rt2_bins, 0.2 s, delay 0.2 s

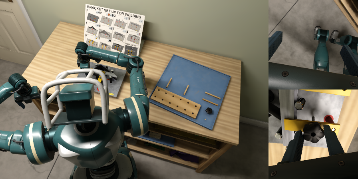R 503 -47 119, 0 0 -100, -97 23 0, 39. L 347 269 156, 0 0 -100, 0 -100 0, 110. Base. Camera -363 -70 1200, 52 -17 -84, -29 -96 1

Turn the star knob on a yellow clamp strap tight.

0 128 128 128 128 128 129 130 128 128 128 128 128 128 0 128 128 128
